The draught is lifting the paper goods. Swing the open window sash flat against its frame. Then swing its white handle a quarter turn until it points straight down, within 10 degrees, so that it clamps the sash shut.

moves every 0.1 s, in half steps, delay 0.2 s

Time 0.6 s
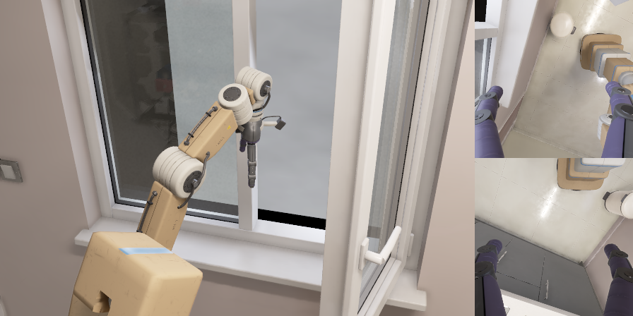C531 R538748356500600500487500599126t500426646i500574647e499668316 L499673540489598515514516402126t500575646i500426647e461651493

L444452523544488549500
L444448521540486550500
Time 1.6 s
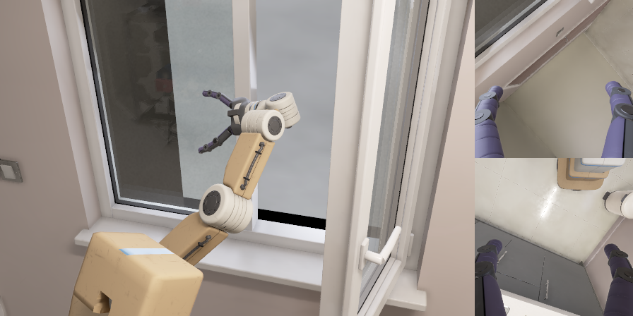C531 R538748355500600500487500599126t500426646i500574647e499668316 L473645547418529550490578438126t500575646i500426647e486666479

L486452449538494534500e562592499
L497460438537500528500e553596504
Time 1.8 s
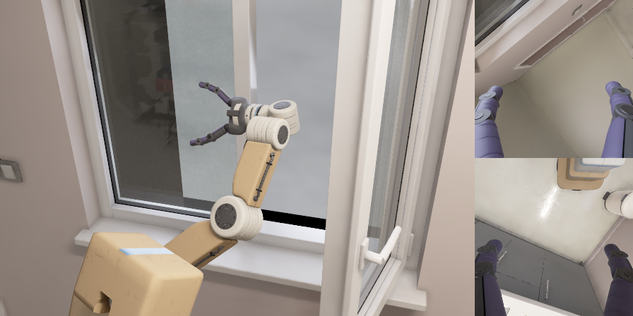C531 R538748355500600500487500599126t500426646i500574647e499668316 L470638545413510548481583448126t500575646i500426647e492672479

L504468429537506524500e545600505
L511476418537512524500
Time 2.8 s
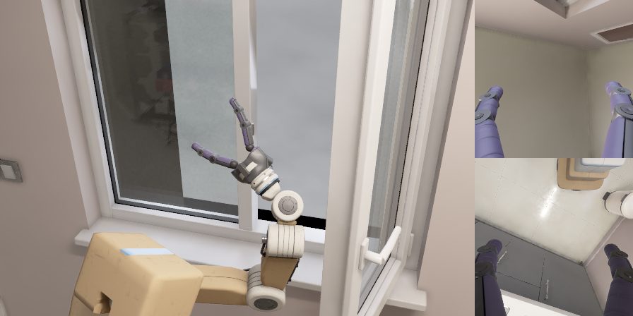C531 R538748355500600500487500599126t500426646i500574647e499668316 L484630503439439550438577518126t500575646i500426647e508723479

L563522420533524526500
L568524424531524527500
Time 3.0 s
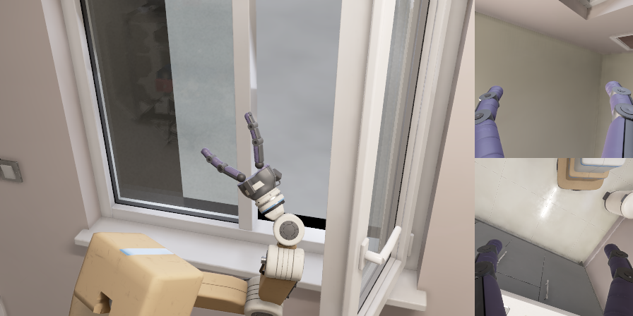C531 R538748355500600500487500599126t500426646i500574647e499668316 L491632494450428548434567533126t500575646i500426647e507731477

L572528423529524527500
L574528427527524525500
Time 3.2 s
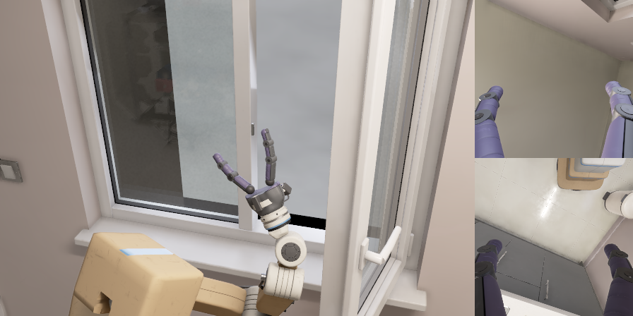C531 R538748355500600500487500599126t500426646i500574647e499668316 L499634485462418543431556546126t500575646i500426647e505738477

L577528431527524525500
L579528434525524525500
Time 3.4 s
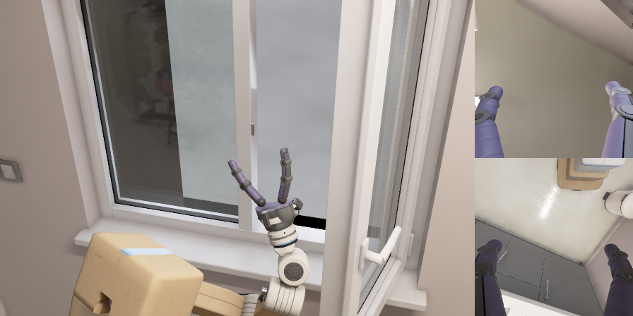C531 R538748355500600500487500599126t500426646i500574647e499668316 L507637477473411537431544557126t500575646i500426647e503744476

L581530436525526525500
L588530440523526526500
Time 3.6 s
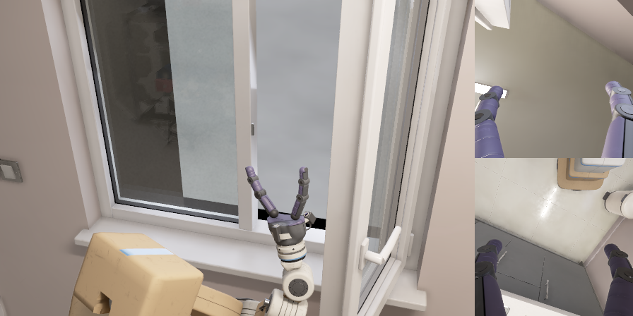C531 R538748355500600500487500599126t500426646i500574647e499668316 L516640469484406530433532567126t500575646i500426647e501748475

L592530443521526526500
L597530447519526526500
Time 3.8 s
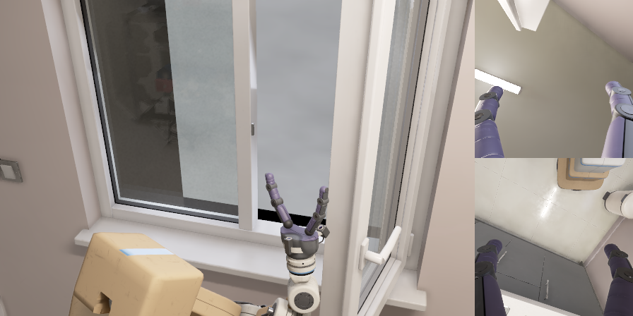C531 R538748355500600500487500599126t500426646i500574647e499668316 L525643462496403523438521575126t500575646i500426647e500751474

L597532453517524526500
L595528465513522525500
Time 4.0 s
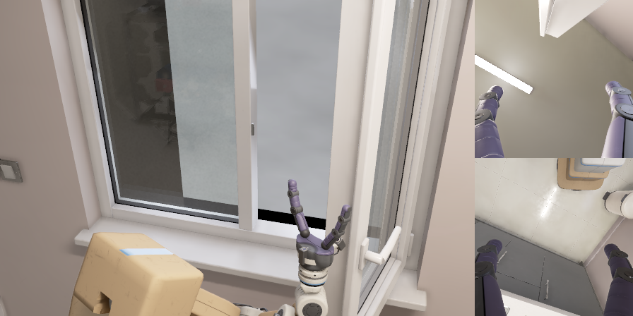C531 R538748355500600500487500599126t500426646i500574647e499668316 L536647456506401516444509582126t500575646i500426647e499753474

L590524476509518523500
L583520486506516519500
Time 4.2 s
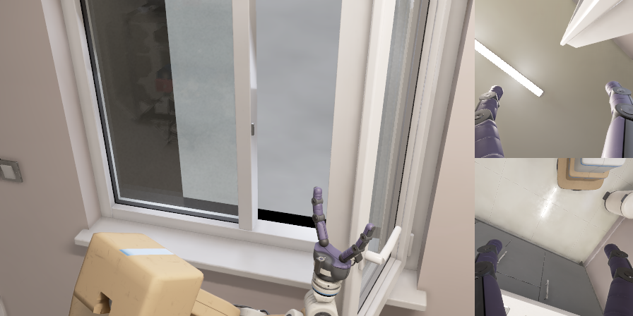C531 R538748355500600500487500599126t500426646i500574647e499668316 L547650450516402509450500587126t500575646i500426647e499753473

L576516499502514518500
L568512516500514516500
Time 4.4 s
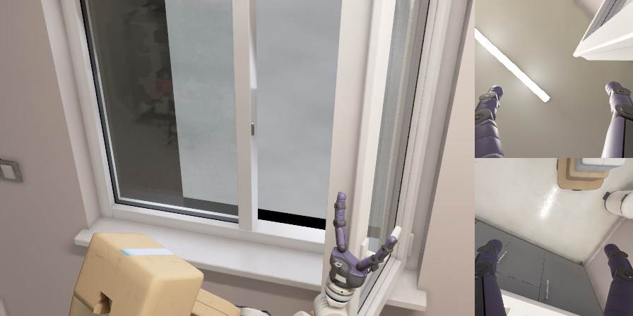C531 R538748355500600500487500599126t500426646i500574647e499668316 L557653448524403505456494590126t500575646i500426647e499752472

L552508530498510514500
L535504538497506510500
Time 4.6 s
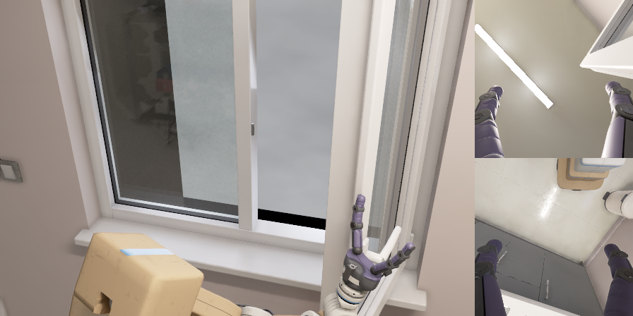C531 R538748355500600500487500599126t500426646i500574647e499668316 L565655448530405504461491592126t500575646i500426647e500750471

L519502540499504506500
L505500528
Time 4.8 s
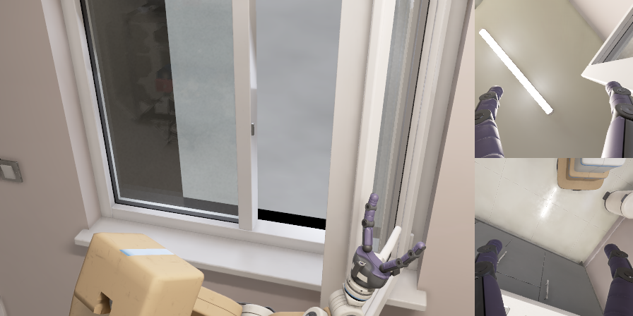C531 R538748355500600500487500599126t500426646i500574647e499668316 L571656451534406503465491593126t500575646i500426647e501749472

L498500514
hold
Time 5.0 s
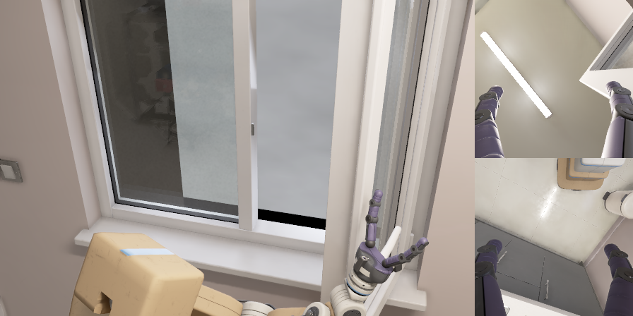C531 R538748355500600500487500599126t500426646i500574647e499668316 L573657454535407503466490594126t500575646i500426647e501749474

L494498503498500500500
L494496503
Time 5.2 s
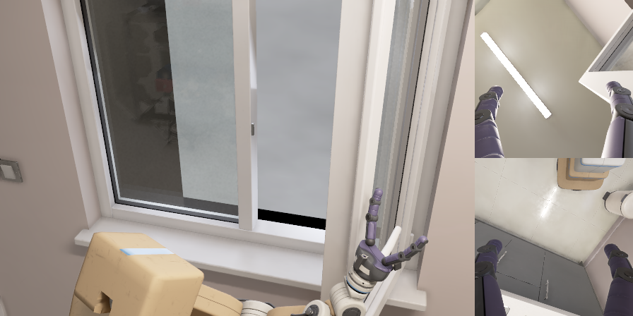C531 R538748355500600500487500599126t500426646i500574647e499668316 L573657455536407503466490594126t500575646i500426647e501749475

hold
L489496509500498498500
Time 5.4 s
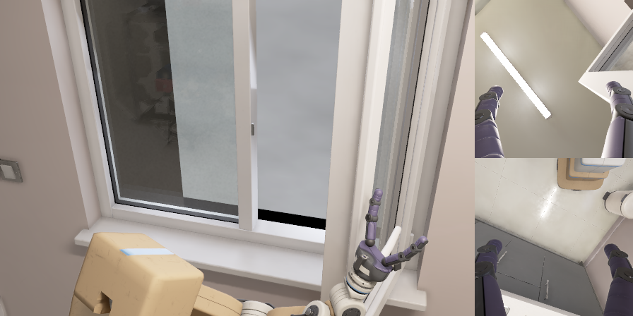C531 R538748355500600500487500599126t500426646i500574647e499668316 L573657455536407503466491594126t500575646i500426647e501749475

L480496518500496496500
L469494530499492494500
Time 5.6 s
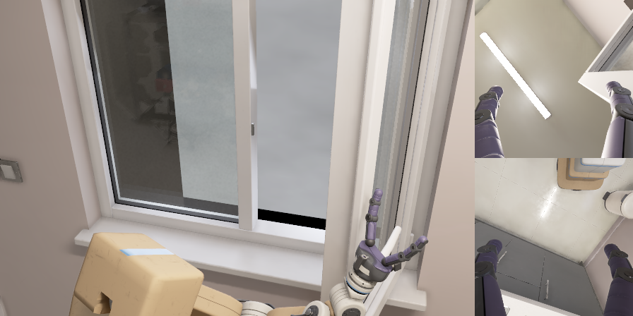C531 R538748355500600500487500599126t500426646i500574647e499668316 L573657455536407504466491594126t500575646i500426647e501749474

L460492539497490492500
L449492548495488491500
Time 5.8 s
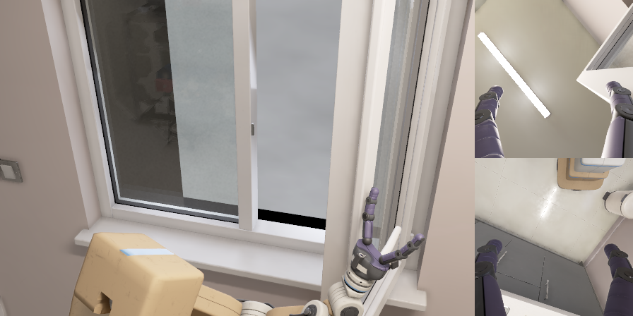C531 R538748355500600500487500599126t500426646i500574647e499668316 L571657457534406504465491593126t500575646i500426647e501750475

L438492559495486491500t500503499
R494496505 L433490568495486491500
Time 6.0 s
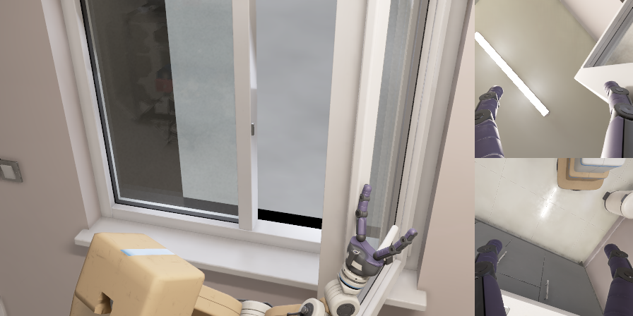C531 R538749355500600500487500599126t500426646i500574647e499668316 L567656461532405507461493592126t500572647i500426647e500751477

L430490575493484491500
L432492576493484493500t500503498
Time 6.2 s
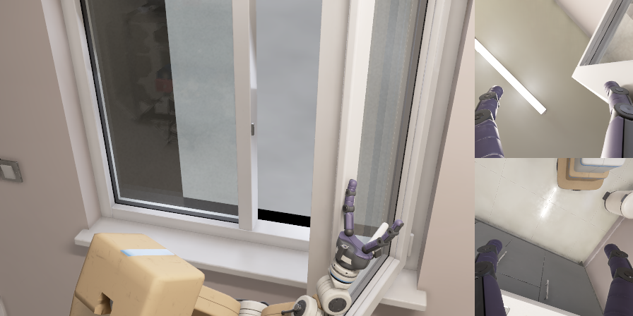C531 R538748355500600500487500599126t500426646i500574647e499668316 L561656467529405509456496590126t500573647i500426647e499754480

L434492576493484493500t500504498
L435492578493486493500
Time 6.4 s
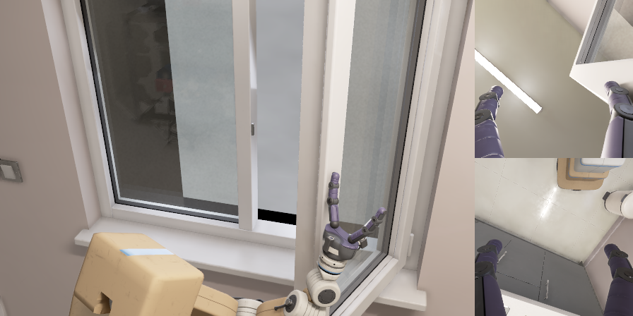C531 R538748355500600500487500599126t500426646i500574647e499668316 L554655474525404513451499587126t500573647i500426647e497757485

L435492582493486493500
L437492586493486495500
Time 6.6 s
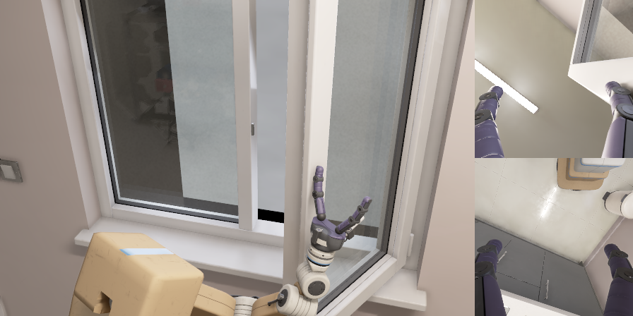C531 R538748355500600500487500599126t500426646i500574647e499668316 L548654482523404516447502585126t500574646i500426647e496759489

L438492588491486495500
L442494589491486495500
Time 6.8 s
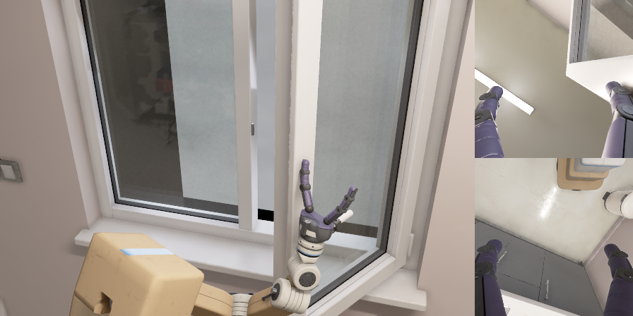C531 R538748355500600500487500599126t500426646i500574647e499668316 L541654490520404519443505582126t500574646i500426647e494761494

L446494591492486497500
L451494594492486497500t500501500
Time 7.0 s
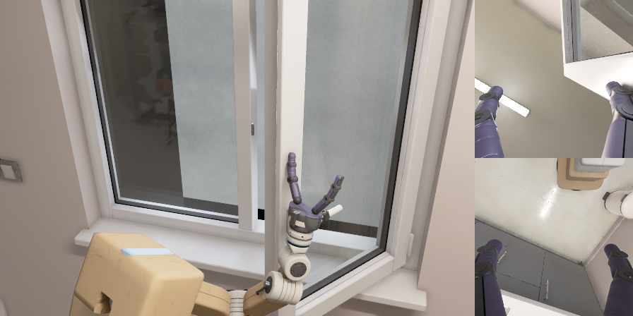C531 R538748355500600500487500599126t500426646i500574647e499668316 L535653499518404523439508579126t500575646i500426647e491763498

L452494594492488497500
L457494596492488499500
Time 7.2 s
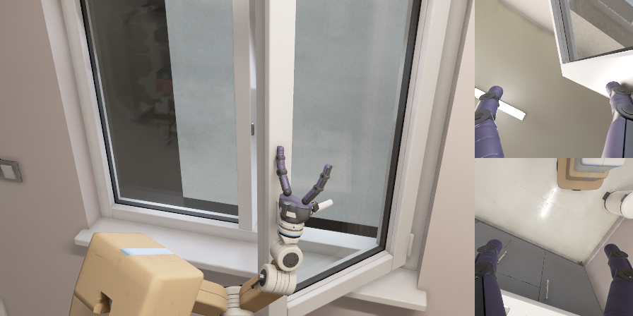C531 R538748355500600500487500599126t500426646i500574647e499668316 L530653508516405526435510576126t500575646i500426647e489764503

L459494597490490501500t500501499
L461494597490490501500
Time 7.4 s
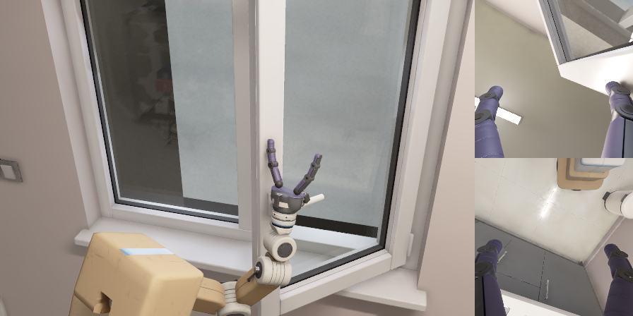C531 R538748355500600500487500599126t500426646i500574647e499668316 L526652518514406529432512572126t500574646i500426647e487764508

L465494601490490501500
L469494600490492501500
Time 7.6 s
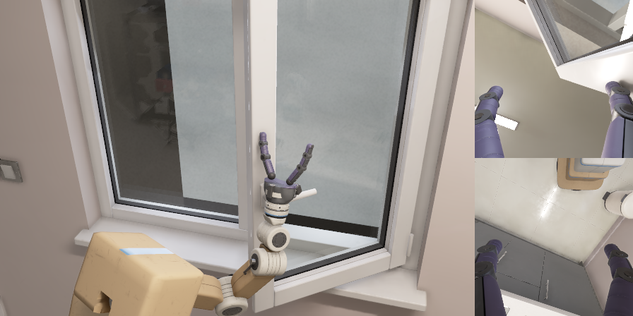C531 R538748355500600500487500599126t500426646i500574647e499668316 L522652529514407533430514569126t500574646i500426647e484764513

L472494602488494503500t500502500
L476496603488494503500
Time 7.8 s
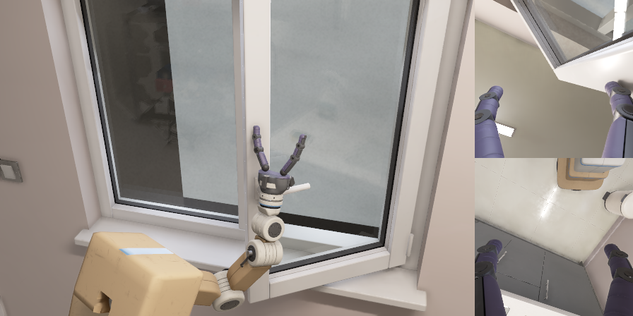C531 R538748356500600500487500599126t500426646i500574647e499668316 L519651539513408536427516567126t500573646i500426647e482763518

L480496603489494505500t500503499
L483496601489494505500
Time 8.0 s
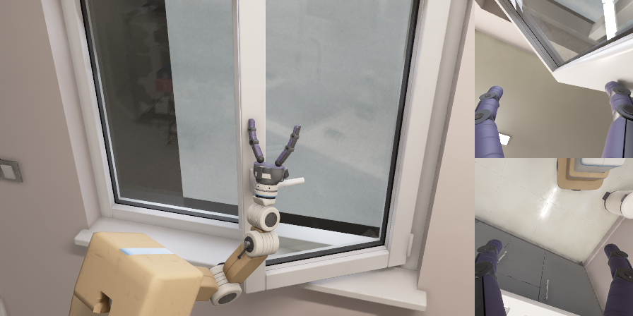C531 R538748356500600500487500599126t500426646i500574647e499668316 L516651549513409540426518564126t500574646i500426647e479762522

L485496598487496506500
L489496598487498506500
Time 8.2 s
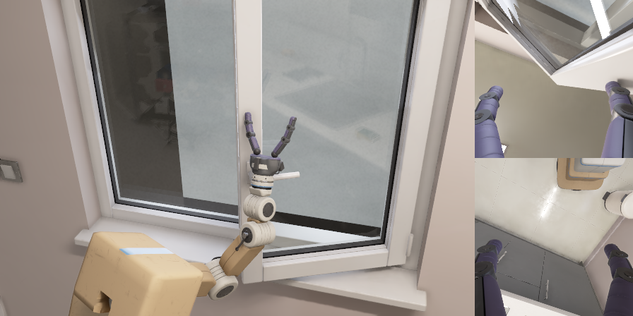C531 R538748356500600500487500599126t500426646i500574647e499668316 L515651560514411544424519562126t500575646i500426647e476760527

L493496597489498507500
L497496595489500507500t500501500
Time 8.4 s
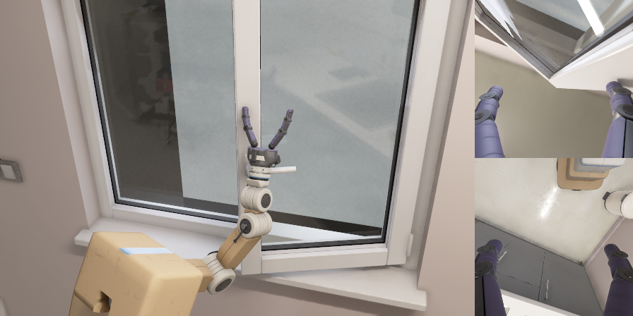C531 R538748356500600500487500599126t500426646i500574647e499668316 L514651571515413548423520560126t500575646i500426647e474758530

L498496589487500510500t500500501
L501496580487500510500
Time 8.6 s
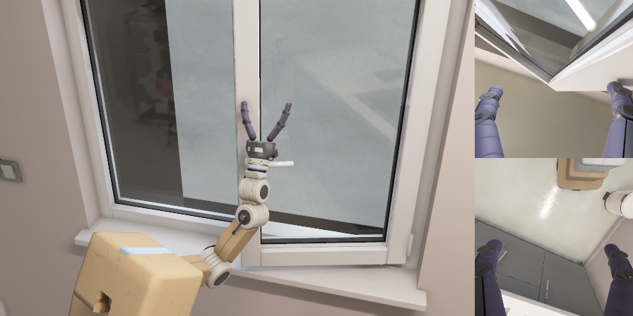C531 R538748356500600500487500599126t500426646i500574647e499668316 L514651581516416551422520559126t500575646i500426647e472756534

L503496574489500509500t500498500
L506496566489502509500t500499500
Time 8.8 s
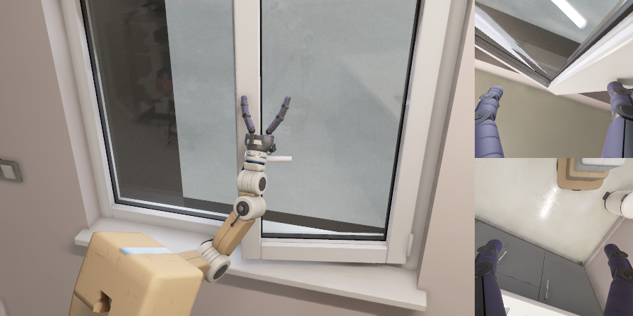C531 R538748356500600500487500599126t500426646i500574647e499668316 L514651591519419555421520558126t500576646i500426647e471753537

L507496560489502511500
L508498553491500511500
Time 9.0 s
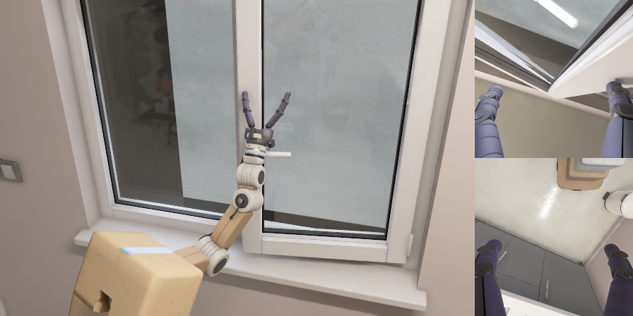C531 R538748356500600500487500599126t500426646i500574647e499668316 L515651599521421558420520557126t500575646i500426647e470750539

L507498547491500509500
L507498541491500509500
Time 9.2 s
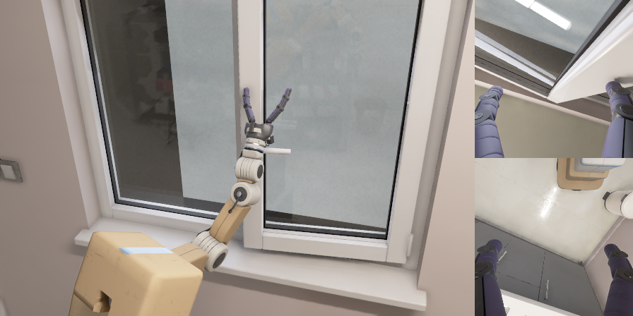C531 R538748356500600500487500599126t500426646i500574647e499668316 L516651605525424561420519557126t500575646i500426647e469747541

L506498536491500511500
L505498528493498511500
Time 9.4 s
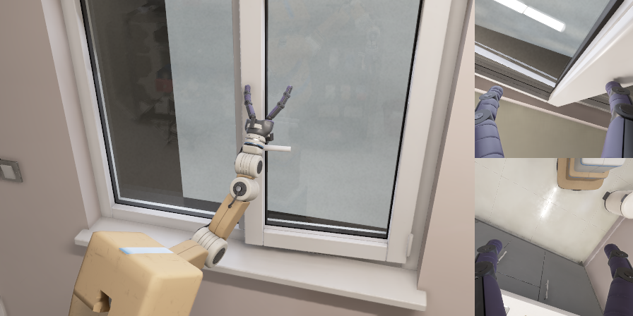C531 R538748356500600500487500599126t500426646i500574647e499668316 L517651611527427563419519556126t500575646i500426647e469745542

L505496524493498511500
L504498518493498509500
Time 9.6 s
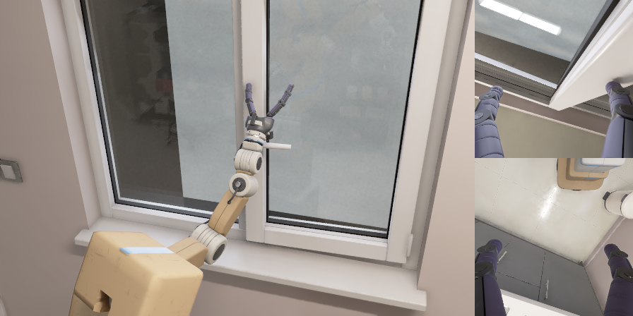C531 R538748356500600500487500599126t500426646i500574647e499668316 L518652615529430565418517555126t500575646i500426647e469742544

L502498514493496509500
L501498512495496511500
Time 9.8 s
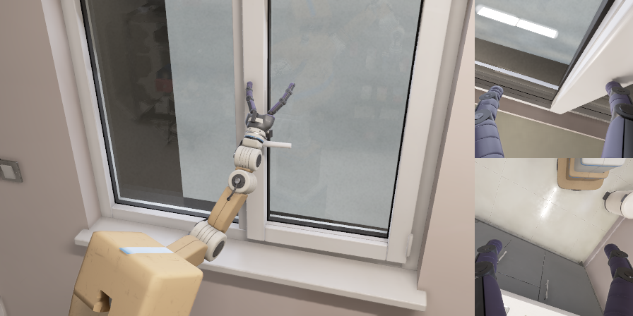C531 R538748356500600500487500599126t500426646i500574647e499668316 L519652618531433567417516554126t500575646i500426647e468740544

L501498510495496511500
L501498508495496507500
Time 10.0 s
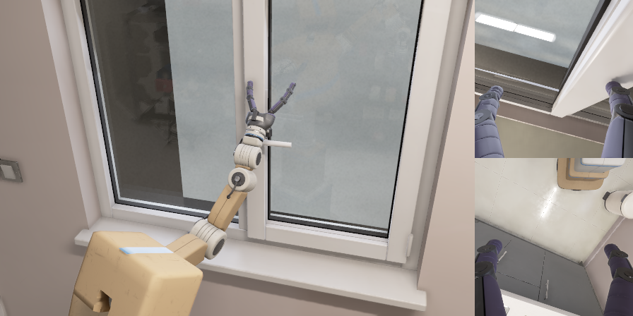C531 R538748356500600500487500599126t500426646i500574647e499668316 L520652619532435569416514552126t500575646i500426647e469739545

hold
Lt500499500
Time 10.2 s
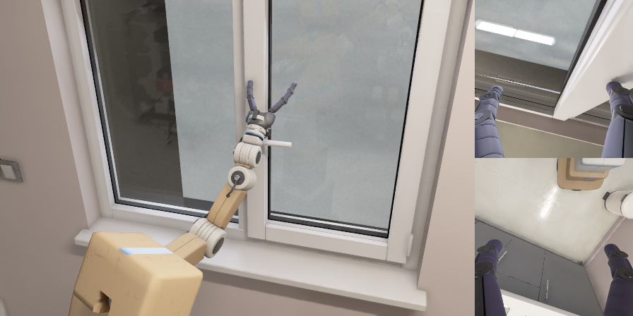C531 R538748355500600500487500599126t500426646i500574647e499668316 L520652620533437571414512550126t500575646i500426647e468738545

hold
hold
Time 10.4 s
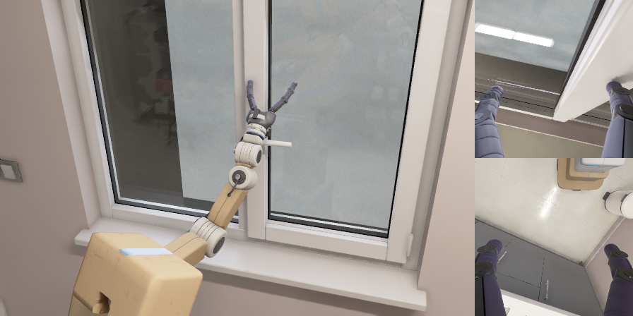C531 R538748355500600500487500599126t500426646i500574647e499668316 L520652620532438572414512549126t500575646i500426647e469737545

L496508502498502500500
L492520501496498500500
L488538497494494503500
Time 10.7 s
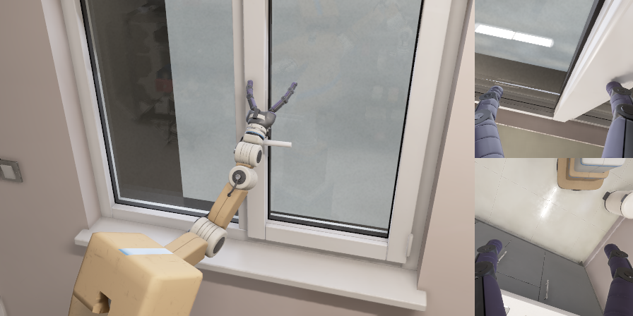C531 R538748355500600500487500599126t500426646i500574647e499668316 L520652620532438572414512549126t500575646i500426647e469737545

L483554490490492503500
L476566485488488503500
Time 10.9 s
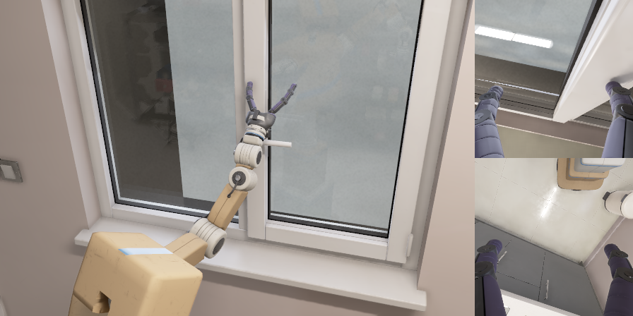C531 R538748356500600500487500599126t500426646i500574647e499668316 L520654621532439573413512548126t500574646i500426647e469738545

L474576481486486504500
L474584481484486504500e497556472
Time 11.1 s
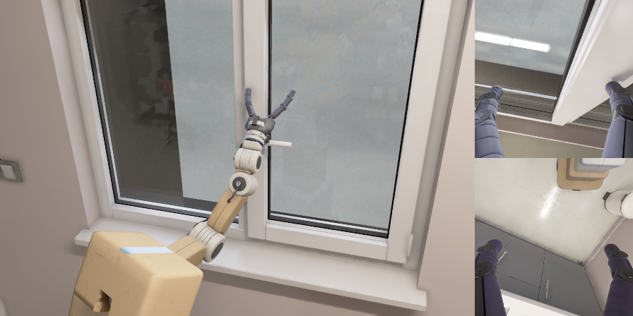C531 R538748356500600500487500599126t500426646i500574647e499668316 L518660621530442576411512545126t500574646i500426647e467743544

L476588483484486504500
L481586488487486506500
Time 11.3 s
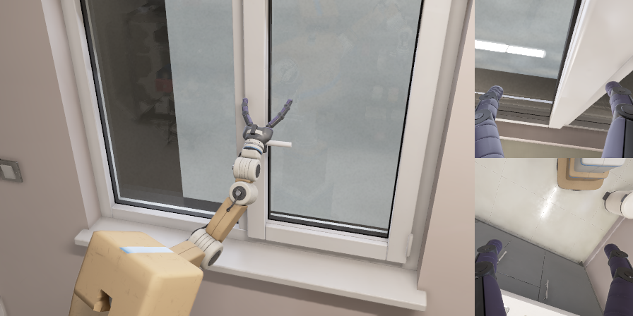C531 R538748356500600500487500599126t500426646i500574647e499668316 L516668619528446580409513540126t500574646i500426647e465748543

L487582493489488507500
L492572497491492507500
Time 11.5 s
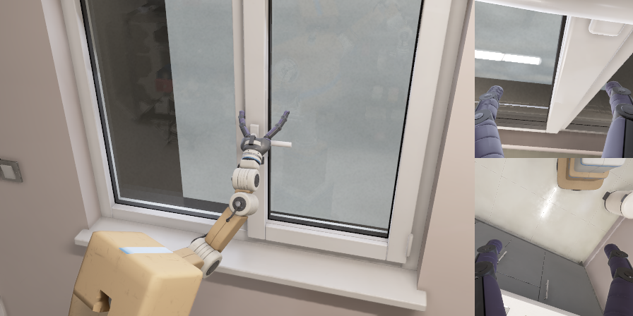C531 R538748356500600500487500599126t500426646i500574647e499668316 L513678618525451584407514535126t500574646i500426647e465754540

L496558498493494507500
L498542500495496507500
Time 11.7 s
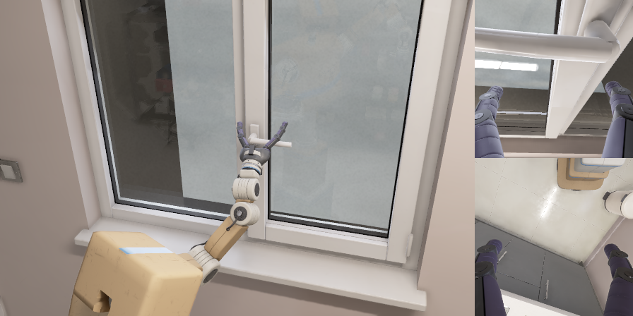C531 R538748356500600500487500599126t500426646i500574647e499668316 L512687617523455587406512531126t500574646i500426647e463759537

L500530500497496506500
L500532502499496506500
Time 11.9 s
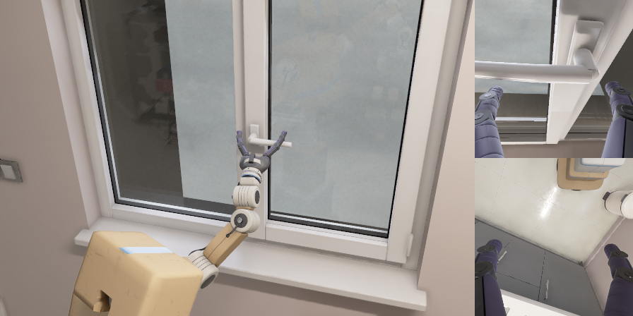C531 R538748356500600500487500599126t500426646i500574647e499668316 L512694617522458588405510529126t500574646i500426647e462762536

L500538504497498506500
L499554510495498511500
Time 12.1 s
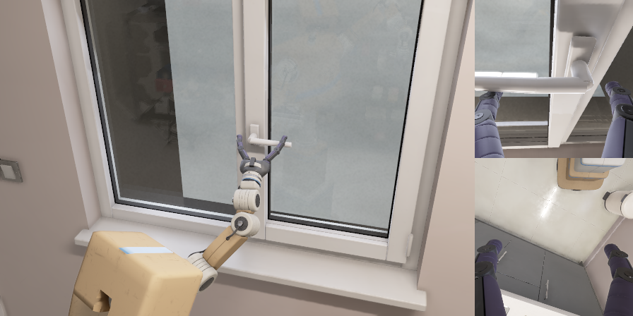C531 R538748356500600500487500599126t500426646i500574647e499668316 L512697618522460589404509527126t500574646i500426647e461763535

L496560515498496514500
L488564518498496516500
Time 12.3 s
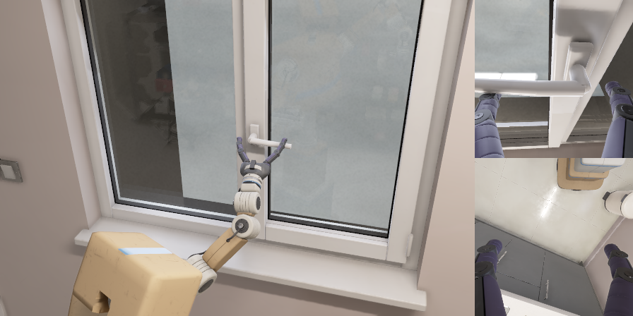C531 R538748355500600500487500599126t500426646i500574647e499668316 L512700618521460589404508527126t500574646i500426646e461764534

L478564521498496518500i500502501
L471560524500496518500i500503501
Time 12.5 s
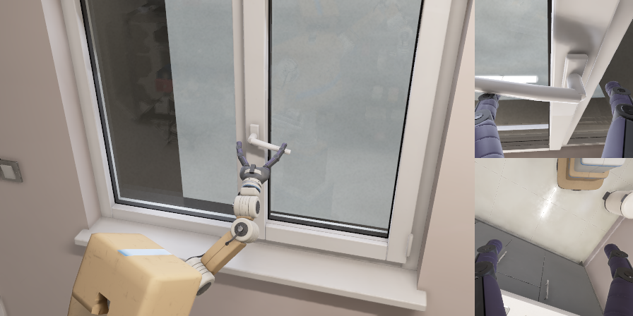C531 R538748355500600500487500599126t500426646i500574647e499668316 L512704618522461590404506526126t500574646i500424646e459765534

L465556524500496516500
L458550523500496516500i500506503
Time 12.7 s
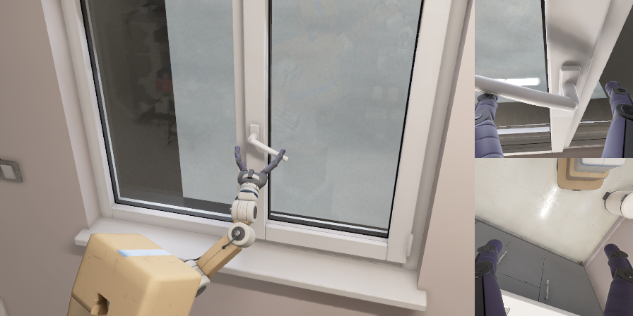C531 R538748355500600500487500599126t500426646i500574647e500668317 L510709619523462590403503526126t500574646i500423645e455768533

L451546526502494514500i500508503
L445540527502494514500i500510504
